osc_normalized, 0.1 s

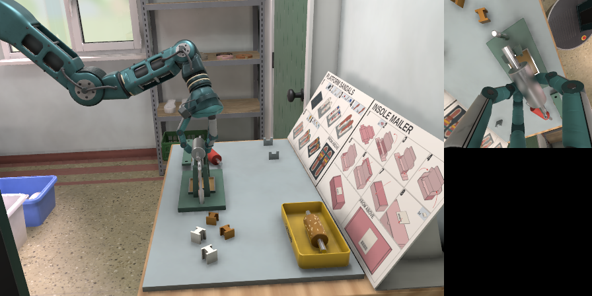R 602 -33 1041, 1 0 -100, -54 84 -1, 20, tips 0 -5 152, 37 22 152, -5 3 153. Base. Camera 656 -984 1413, -1 93 -37, 100 0 -4

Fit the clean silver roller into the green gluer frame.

[0.007, -0.004, -0.041, -0.001, 0.006, -0.007, 0.70, 0.000, 0.000, 0.000, 0.000, 0.000, 0.000, 0.000, 0.000, 0.000, 0.000, 0.000, 0.000]
